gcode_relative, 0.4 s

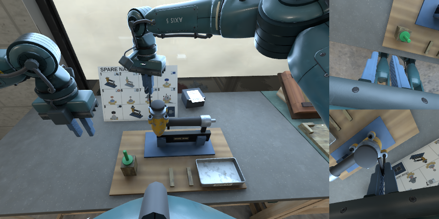R 528 30 309, -1 0 -100, 35 94 0, 4. L 367 201 290, 1 -1 -100, 0 -100 1, 24. Base. Head -3 42. Camera 112 -4 592, 74 -4 -67, -5 -100 0

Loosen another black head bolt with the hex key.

T1 G91 G1 X0.8 Y-1.3 Z0.0 A0.4 B-0.1 C46.5 S0.4
